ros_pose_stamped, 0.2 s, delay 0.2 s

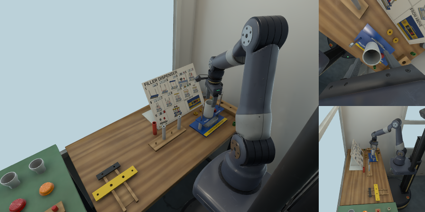R 392 -226 191, 0 0 -100, 86 -51 0, 70. Base. Camera -45 483 778, 62 -49 -62, -64 -77 -3
pose: {position: {x: 0.3918, y: -0.2260, z: 0.1907}, orientation: {x: 0.868, y: 0.496, z: 0.001, w: 0.001}}
gripper: {position: 0.0704}
base: {forward: 0.0000, left: 0.0000, turn_left: 0.000}

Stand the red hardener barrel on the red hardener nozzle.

pose: {position: {x: 0.4162, y: -0.1806, z: 0.2476}, orientation: {x: 0.868, y: 0.496, z: 0.002, w: 0.002}}
gripper: {position: 0.0644}
